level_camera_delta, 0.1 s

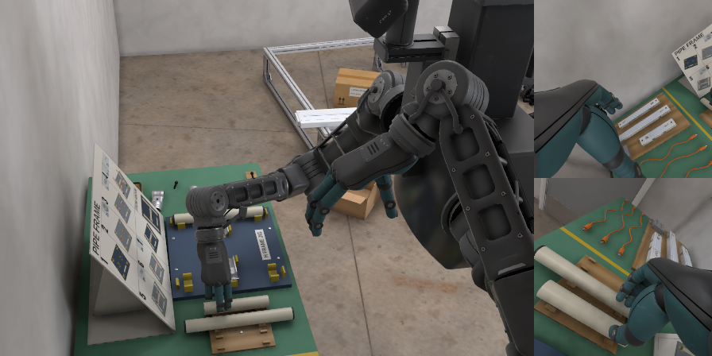R -80 1028 985, 0 100 0, 19 0 -98, 35, tips 15 21 124, 24 72 125, 6 72 125, -10 40 66. L 137 552 695, 0 100 0, 99 0 17, 96, tips 15 12 123, 21 -106 124, 4 -106 125, -13 -107 122. Base. Camera 1848, 1 58 82, 100 -2 0

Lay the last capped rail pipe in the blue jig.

R507504468499500500501t500501500r500500500 L500500500500500500500 B500500500
